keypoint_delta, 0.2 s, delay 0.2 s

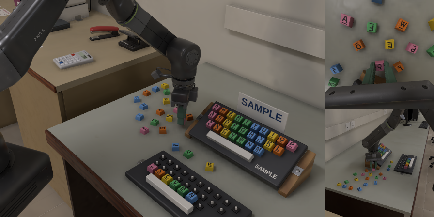R 62 623 939, 0 100 0, 25 0 97, 20. Base. Camera 654, 0 53 85, 100 0 0

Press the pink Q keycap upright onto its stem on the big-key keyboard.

R489461468498501521501501475
